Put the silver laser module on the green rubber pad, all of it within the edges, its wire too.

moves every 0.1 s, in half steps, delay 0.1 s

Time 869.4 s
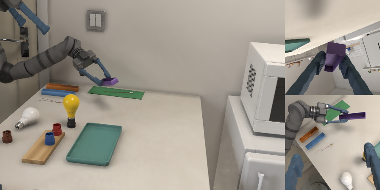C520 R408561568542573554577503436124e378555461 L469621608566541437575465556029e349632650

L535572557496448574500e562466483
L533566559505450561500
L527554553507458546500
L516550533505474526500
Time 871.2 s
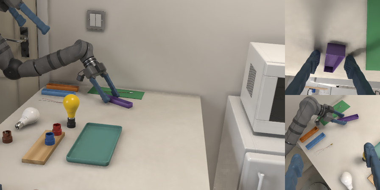C520 R408561568541573554577503437124e378555461 L476645620557572461556500583052e359626647

L500496500
L501478502502500501500
L501458504504500507500
L500436508511502516500
L501426516516500527500
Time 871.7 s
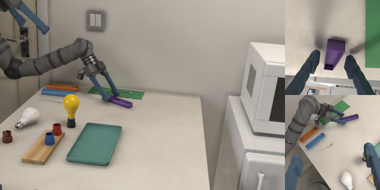C520 R408561568541573554577503437124e378555461 L476641620557573462556500583052e361625647

L499424525522500533500
L499428534524500535500e587418477
L500434537521500529500
L503442539514500521500
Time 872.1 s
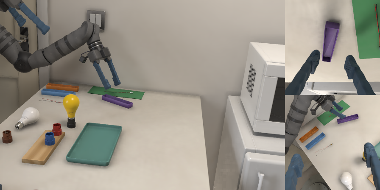C520 R408561568541573554577503436124e378555461 L475629624543585470557500583052e374614645

L502462529508500512500
hold
hold
hold
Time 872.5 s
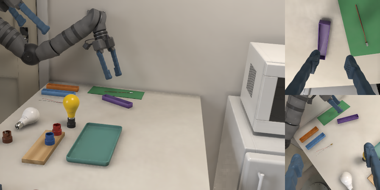C520 R408561568541573554577503437124e378555461 L476621629535590476557500582052e381606643

hold
hold
hold
hold
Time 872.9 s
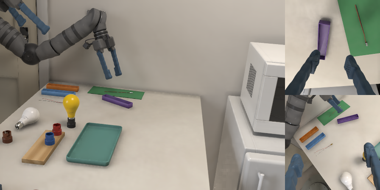C520 R408561568541573554577503437124e378555461 L476621629535591476557500582052e381605643

hold
hold
hold
hold
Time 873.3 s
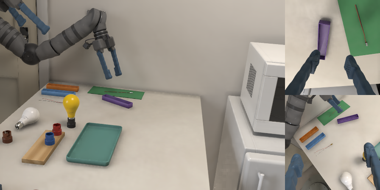C520 R408561568541573554577503437124e378555461 L476621629535591476557500582052e381605643

done
